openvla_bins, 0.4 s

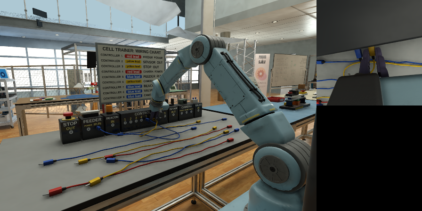R -32 65 994, -24 83 51, 83 -10 55, 13. Base. Camera 293, -1 -99 -17

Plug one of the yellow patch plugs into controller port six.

128 127 127 128 128 128 97 128 128 128
